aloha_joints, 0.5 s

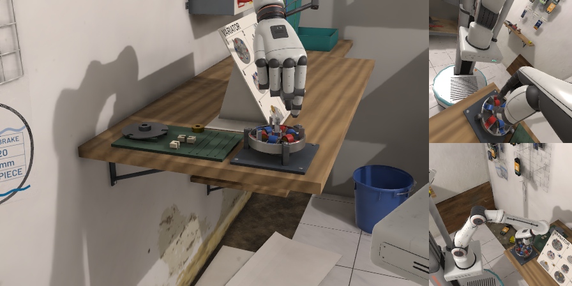R joints 9 26 89 -27 122 169, 504 -38 120, -6 -6 -100, -75 66 0, 10, tips 21 44 176, 22 89 178, 9 62 98, -14 58 88, -31 57 79. Torso joints 491. Base. Camera -137 880 473, 65 -67 -37, -72 -69 -1
[0.162, 0.462, 1.555, -0.470, 2.135, 2.947, 0.08, 0.021, 0.044, 0.176, 0.022, 0.089, 0.178, 0.009, 0.062, 0.098, -0.014, 0.058, 0.088, -0.031, 0.057, 0.079, 0.491, 0.000, 0.000, 0.000]

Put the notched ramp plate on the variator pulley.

[0.162, 0.447, 1.534, -0.504, 2.192, 2.923, 0.07, 0.021, 0.044, 0.176, 0.022, 0.089, 0.178, 0.009, 0.062, 0.105, -0.014, 0.058, 0.093, -0.030, 0.056, 0.084, 0.491, 0.000, 0.000, 0.000]
